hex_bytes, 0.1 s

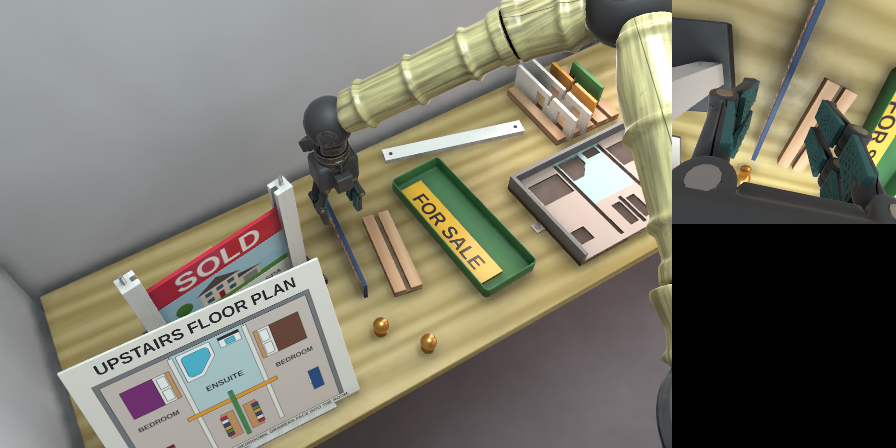R -59 1001 763, 1 100 0, 90 -1 44, 58. Base. Camera 1144, -5 81 58, 100 6 0

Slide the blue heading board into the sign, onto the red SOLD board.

80480186580D80585E7AA800800800
